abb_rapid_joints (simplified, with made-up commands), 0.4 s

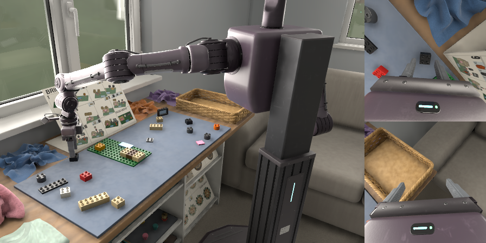R joints -22 4 10 135 -1 -72 11, 450 -314 157, 65 -18 -74, -26 -96 1, 110. L joints 74 76 -100 52 -67 12 -38, 386 662 55, 0 0 -100, 96 -29 0, 49. Torso joints 728. Base. Camera -782 768 683, 81 -42 -41, -45 -89 3
T_ROB_R: MoveAbsJ [-21.6,3.8,10.2,135.1,-1.1,-72.5,11.0], v10, fine, tool0;
T_ROB_R: g_MoveTo 110.0;
T_ROB_L: MoveAbsJ [74.3,76.0,-99.6,52.0,-67.5,12.1,-38.3], v10, fine, tool0;
T_ROB_L: g_MoveTo 48.7;
Set_torso [728.1];
Set_base [0.0,0.0,0.0];

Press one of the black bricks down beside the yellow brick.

T_ROB_R: MoveAbsJ [-21.7,3.7,10.2,135.1,-1.2,-72.4,11.0], v10, fine, tool0;
T_ROB_L: MoveAbsJ [71.2,73.8,-100.2,49.4,-64.5,13.5,-38.8], v60, fine, tool0;
T_ROB_L: g_MoveTo 8.7;
Set_base [-0.1,0.0,0.0];
